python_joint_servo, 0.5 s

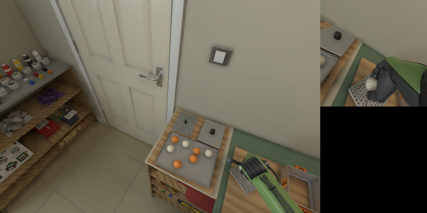R joints -17 37 100 -64 64, 363 -438 75, -5 -5 -100, 67 -74 0, 34, tips 14 23 124, 23 72 125, 6 73 125, -10 41 61. Torso joints 868. Base. Camera 129 -9 822, 67 -8 -74, -11 -99 0
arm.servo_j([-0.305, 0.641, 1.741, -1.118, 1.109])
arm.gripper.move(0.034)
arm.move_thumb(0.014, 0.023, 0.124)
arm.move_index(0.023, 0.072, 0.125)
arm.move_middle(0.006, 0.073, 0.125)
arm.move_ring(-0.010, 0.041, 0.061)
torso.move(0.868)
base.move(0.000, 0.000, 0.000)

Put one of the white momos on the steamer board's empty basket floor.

arm.servo_j([-0.303, 0.613, 1.666, -1.000, 1.027])
arm.gripper.move(0.020)
arm.move_thumb(0.014, 0.026, 0.123)
arm.move_middle(0.006, 0.071, 0.125)
